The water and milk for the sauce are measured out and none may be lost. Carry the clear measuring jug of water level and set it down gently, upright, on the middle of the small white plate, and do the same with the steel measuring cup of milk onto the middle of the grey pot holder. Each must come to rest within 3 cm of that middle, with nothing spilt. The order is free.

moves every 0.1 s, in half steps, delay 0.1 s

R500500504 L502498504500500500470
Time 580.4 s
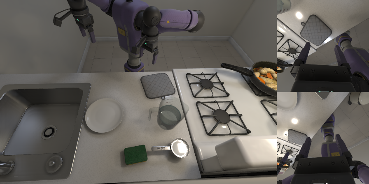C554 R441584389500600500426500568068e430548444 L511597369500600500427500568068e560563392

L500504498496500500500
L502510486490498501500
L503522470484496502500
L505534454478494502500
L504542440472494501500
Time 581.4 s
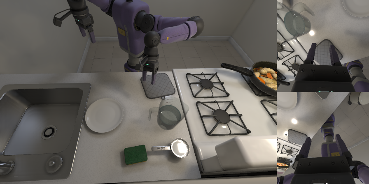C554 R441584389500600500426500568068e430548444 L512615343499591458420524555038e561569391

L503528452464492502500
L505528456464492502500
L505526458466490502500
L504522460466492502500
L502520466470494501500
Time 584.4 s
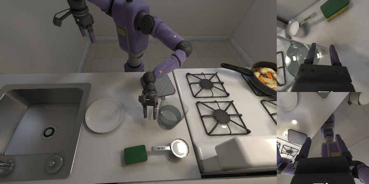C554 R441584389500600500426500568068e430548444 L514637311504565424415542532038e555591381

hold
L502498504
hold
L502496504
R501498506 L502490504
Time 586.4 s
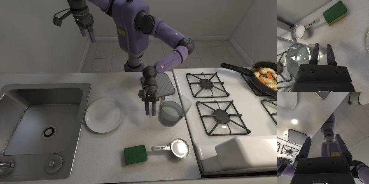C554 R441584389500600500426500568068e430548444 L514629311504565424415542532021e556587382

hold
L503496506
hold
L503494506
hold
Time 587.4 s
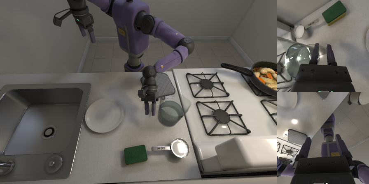C554 R441584389500600500426500568068e430548444 L513629312503565424416543533021e556587382

L459494522500520496500
L447494526500526496500
L438494532500530496500
L436494533498534496500
L436494533498536496500
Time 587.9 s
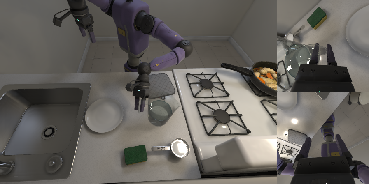C554 R441584389500600500426500568068e430548444 L497629318483565426427542554021e554590381

L438494532498536496500
L438494532498538496500
L440494532498538496500
L440494532498538498500
L440496534498536498500
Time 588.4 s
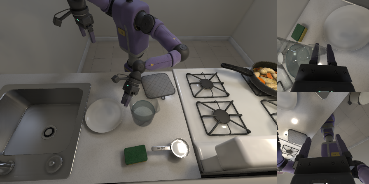C554 R441584389500600500426500568068e430548444 L480628326459566437451542576021e551595379

L438496534498536496500
L434496535498538496500
L434496535496538498500
L434498537496536500500
L436500537496532498500
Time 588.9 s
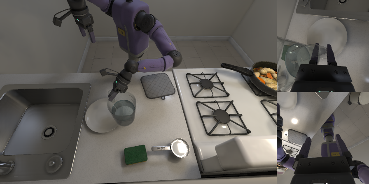C554 R441584389500600500426500568068e430548444 L463629334441566454477541588021e544601377

L442500534496528498500
L450500531496526498500
L461502528496522500500
L469504525496518500500
L478506520496514500500
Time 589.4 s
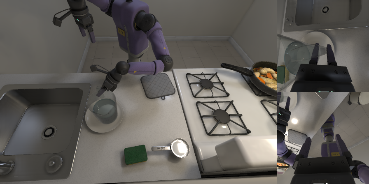C554 R441584389500600500426500568068e430548444 L448631342431567471501540591021e534607374

L486508515496512500500e490504499
L495510510e496502500
L501510506494502497500e498504502
L504510504e498506502
L502506502e498506502
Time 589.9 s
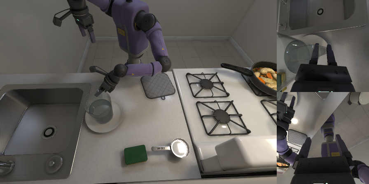C554 R441584389500600500426500568068e430548444 L446635344430567475506540591021e532608374

L502502502494500501500e498502500
hold
L502498502
hold
L500500502498500502514
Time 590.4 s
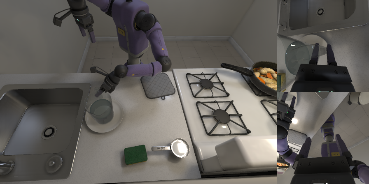C554 R441584389500600500426500568068e430548444 L446636344429566475506541591021e533608374

hold
hold
hold
L504498504
L513486509
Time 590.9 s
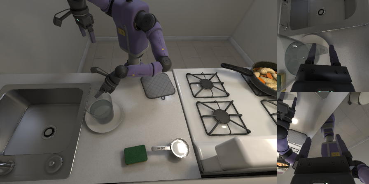C554 R441584389500600500426500568068e430548444 L446636343429565474506542590035e533608374

L527472515
L540464518496498500500
L548462517492496497500
L567470515485492492500
L584480509477490489500
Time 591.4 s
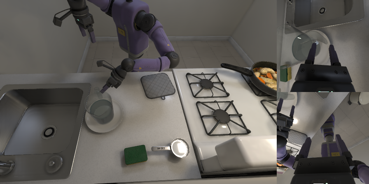C554 R441584389500600500426500568068e430548444 L458628347432565467504548588035e545599377

L595494494473488487500
L599504476471488487500
L597510460469488487500
L592514448469486487500
L585514437469486489500
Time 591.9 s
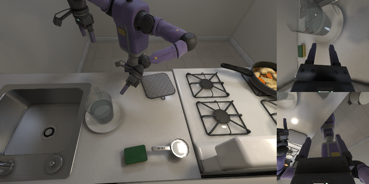C554 R441584389500600500426500568068e430548444 L482629340443561445502568574035e558582384

L582514430469484489500
L576514426469482491500
L573514423467482490500
L569514421467482490500
L565512421469482491500
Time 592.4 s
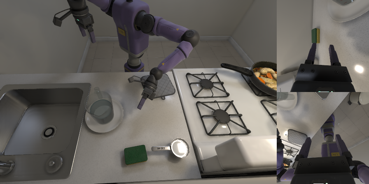C554 R441584389500600500426500568068e430548444 L504634317459544420500587549035e560582386

L563510420469482491500
L561510422467480490500
L556510428469482491500
L549508437473484491500
L537506454479486494500
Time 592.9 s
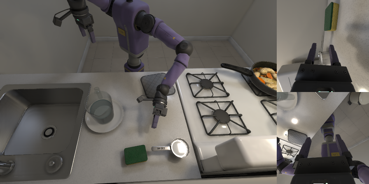C554 R441584389500600500426500568068e430548444 L520637296475523406503597523035e554594381

L525504473484490496500
L513500489
hold
hold
L500498504
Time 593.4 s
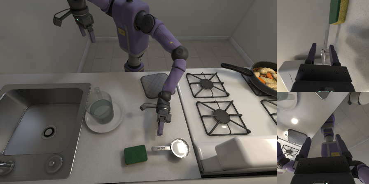C554 R441584389500600500426500568068e430548444 L523638291479517404503599517035e552597380

hold
L500496504
R500506504e497520490 L500494504
R499514506e490538485 L500494504498500500500e498508498
R499522506e488548483 Le502510498
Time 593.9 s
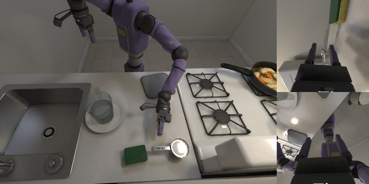C554 R441585389500600500426500568068e429549444 L524638291480517404503599516035e552598380

R500528504e490554483 Le504514500
R502534504e492556483 Le506516501
R501534506e494556485 Le506518501
R499534506e496552485 Le506520501
R500530504e498548486 L500496504e504520500
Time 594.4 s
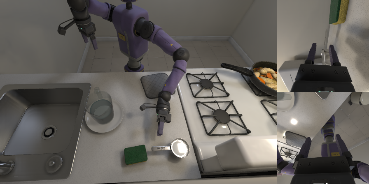C554 R441594389500600500426500568068e425563441 L523638291480516403503599516035e554600381

R502522504e500540486 L500498504e502516500
R501514506e501530488 Le500514498
R501508506e503518490
Re505508490
hold
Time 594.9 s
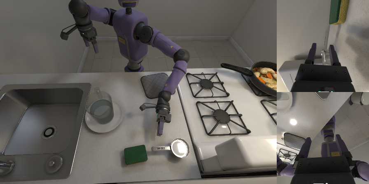C554 R441599389500600500426500568068e423572439 L523638291480516403503599516035e556602382

hold
hold
L502502500496498500500
L502506496490498501500
L501510490486496502500
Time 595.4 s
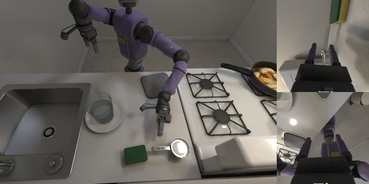C554 R441599389500600500426500568068e423572439 L524638291480513403503599513035e555604381

L500510482481496504500
L497510472483498504500
L496512461488498503500
L494508459
L494504463498498500500
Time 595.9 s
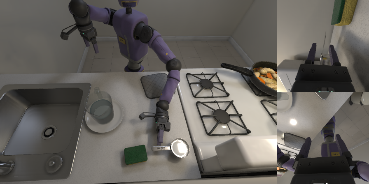C554 R441599389500600500426500568068e423572439 L523642281482500402500600500035e545616377

L495500473
L496498483
L497496494
hold
L499494508
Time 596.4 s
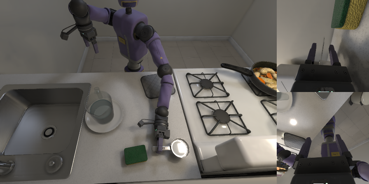C554 R441599389500600500426500568068e423572439 L522643275483500401500600500035e536620374

L501494508500500500465
hold
hold
hold
hold
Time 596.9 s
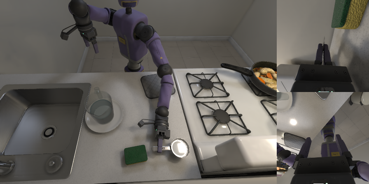C554 R441599389500600500426500568068e423572439 L522643275483500401500600500002e536620374

hold
L497494510
L497484510
L499470508
L499462508
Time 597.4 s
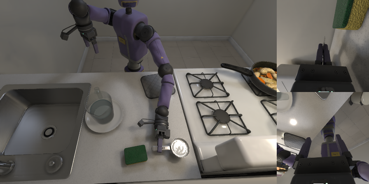C554 R441599389500600500426500568068e423572439 L522641275483500401500600501002e537619374

L499462510
L499474510
hold
L497494508
hold
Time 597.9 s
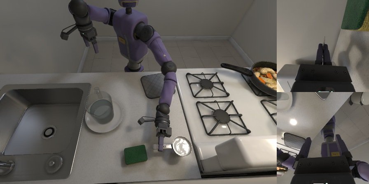C554 R441599389500600500426500568068e423572439 L522636275483500401500600500002e541616375

hold
hold
hold
L499494510
L497494510
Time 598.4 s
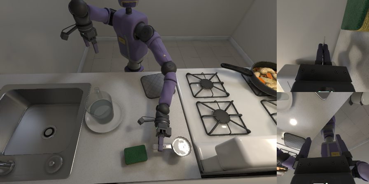C554 R441599389500600500426500568068e423572439 L522636275483500401500600500002e541616375

L497494510
hold
hold
hold
hold
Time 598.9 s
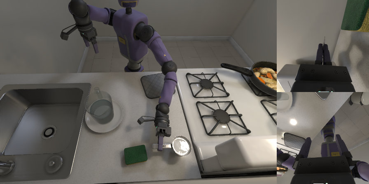C554 R441599389500600500426500568068e423572439 L522635275483500401500600500002e542616375

hold
hold
hold
L498494514500504498500
L497494524500508498500
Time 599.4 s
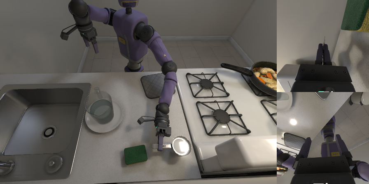C554 R441599389500600500426500568068e423572439 L522635276482501402500600501002e543615375

L496492534498512498500
L495492542498516498500
L494492554500522498500
L491492565500526500500
L492492578498528500500
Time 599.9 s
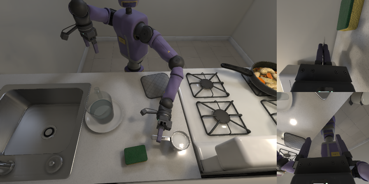C554 R441599389500600500426500568068e423572439 L521635286468501405500600501002e550610379

L490492589498530498500
L489492601500532498500
L490492608500530500500e525446529
L490492610498528500500e519458526
L490492608498528500500
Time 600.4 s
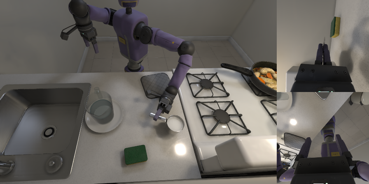C554 R441599389500600500426500568068e423572439 L519634314443501418500600501002e561591388

L490494608498526498500
L490496610498524500500
L490496608500522500500
L490496608498520500500
L492498608498520500500
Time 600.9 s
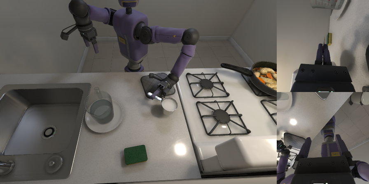C554 R441599389500600500426500568068e423572439 L517633343428501431501600501002e562580394

L492498608498520500500
L493500606498520500500
L491500602498518500500
L492500594500516500500
L495502586500516500500
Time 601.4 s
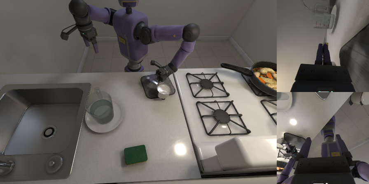C554 R441599389500600500426500568068e423572439 L515633368419501441501600501002e562578396

L496504574498516500500
L497504564498514500500
L496504556498510500500
L497506548498510500500
L500508536498510500500
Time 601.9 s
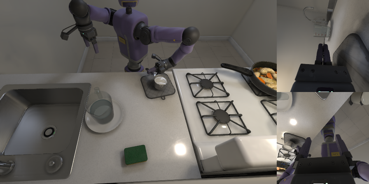C554 R441599389500600500426500568068e423572439 L514635386413501451500600501002e562582393

L501512526498508500500
L500514516
L499516508498502498500
L500514504
L500512504
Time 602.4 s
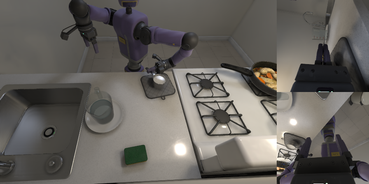C554 R441599389500600500426500568068e423572439 L514639389411501454500600500002e563587392

hold
hold
hold
hold
L500498502
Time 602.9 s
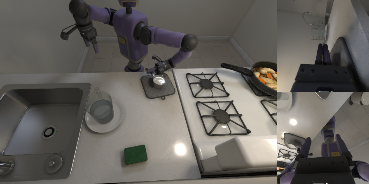C554 R441599389500600500426500568068e423572439 L514640389411501454501600500002e563588391

L500500500
L500502498
hold
L502500502500500500500
hold
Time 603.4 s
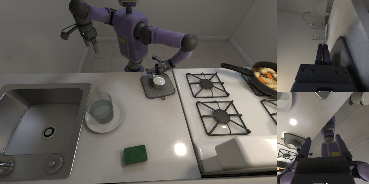C554 R441599389500600500426500568068e423572439 L514640389411500454501600500002e563588391

hold
hold
hold
hold
hold
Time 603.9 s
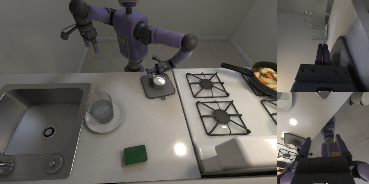C554 R441599389500600500426500568068e424572439 L515640389411500455501600500002e563588391

hold
L500500502502500500529
hold
L500500502500500500500
L500498504
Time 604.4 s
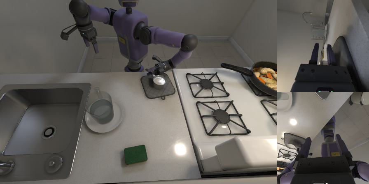C554 R441599389500600500426500568068e424572439 L515640389411500455500600500031e563588391

L501498506
L513498511
L528498517
L540498524
L545494527
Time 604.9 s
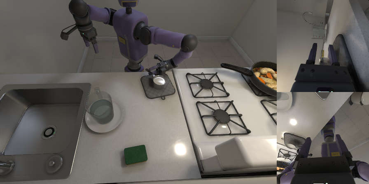C554 R441599389500600500426500568068e423572439 L519640391411501455501600500031e563588391

L544478525
L536462522500500500519
L526446517e496450516
L519438514e492440519
L513444511e488448515
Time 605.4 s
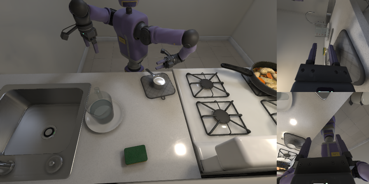C554 R441599389500600500426500568068e423572439 L529631396411501454501600501039e562583393

L507460507
L502478504
hold
hold
hold
